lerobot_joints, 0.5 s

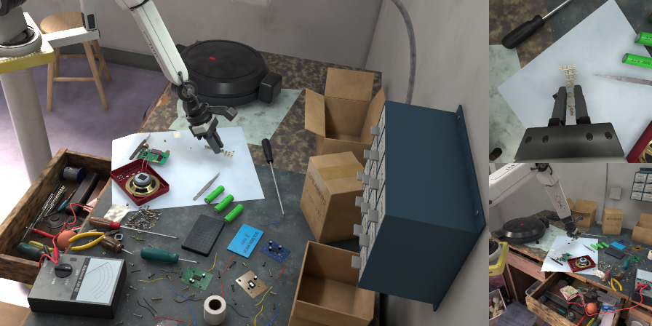R joints -41 61 92 -46 -3 -133, 536 377 56, 35 35 -87, 65 -76 -4, 12. Camera 1425 -192 926, -60 45 -66, 54 84 8
{"j1.pos": -40.9, "j2.pos": 60.6, "j3.pos": 91.6, "j4.pos": -46.2, "j5.pos": -2.6, "j6.pos": -132.5, "grip.pos": 18}

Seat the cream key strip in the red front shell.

{"j1.pos": -40.5, "j2.pos": 54.1, "j3.pos": 96.8, "j4.pos": -42.5, "j5.pos": 12.8, "j6.pos": -104.4, "grip.pos": 12}
